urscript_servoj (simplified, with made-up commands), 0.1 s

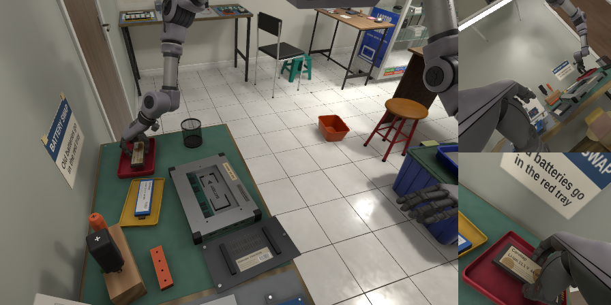R joints -51 42 77 -13 -37 128, 55 -658 44, 0 0 -100, 8 -100 0, 42, tips 15 19 124, 23 76 125, 5 76 125, -12 43 56, -28 41 51. L joints 33 8 42 85 -93 -105, 508 104 160, 0 -68 -73, 0 73 -68, 96, tips 15 12 123, 26 -105 124, 5 -106 125, -16 -106 122, -40 -102 103. Torso joints 649. Base. Camera 827 -393 688, -75 9 -66, 12 99 0
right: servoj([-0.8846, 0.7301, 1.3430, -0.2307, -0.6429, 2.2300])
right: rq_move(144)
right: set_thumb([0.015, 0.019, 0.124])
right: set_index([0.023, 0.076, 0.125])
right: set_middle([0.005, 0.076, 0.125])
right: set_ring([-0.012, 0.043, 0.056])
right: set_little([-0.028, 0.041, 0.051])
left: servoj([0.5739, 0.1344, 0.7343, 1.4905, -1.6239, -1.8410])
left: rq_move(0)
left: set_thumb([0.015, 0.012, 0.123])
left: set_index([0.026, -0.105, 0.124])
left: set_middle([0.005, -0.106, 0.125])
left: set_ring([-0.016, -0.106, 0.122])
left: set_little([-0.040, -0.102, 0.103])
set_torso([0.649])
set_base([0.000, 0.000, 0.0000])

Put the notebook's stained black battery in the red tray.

right: servoj([-0.8266, 0.6919, 1.2790, -0.2393, -0.6221, 2.1815])
right: rq_move(183)
right: set_thumb([0.019, 0.052, 0.114])
right: set_index([0.022, 0.058, 0.121])
right: set_middle([0.005, 0.058, 0.120])
